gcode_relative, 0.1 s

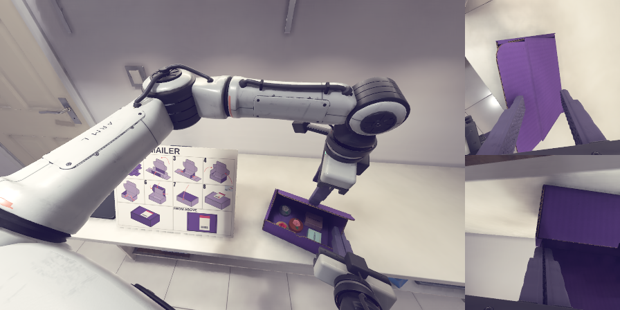R 480 -141 93, 93 -1 -38, 2 100 1, 2. L 492 -43 224, 27 -1 -96, 96 -1 27, 55. Base. Head 26 38. Camera 147 38 555, 71 35 -62, 44 -90 0

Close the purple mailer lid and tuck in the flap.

T1 G91 G1 X0.0 Y0.0 Z0.0 A0.0 B0.0 C0.0 S0.1
T2 G91 G1 X-3.5 Y0.2 Z-8.8 A-0.1 B0.4 C0.0 S55.7
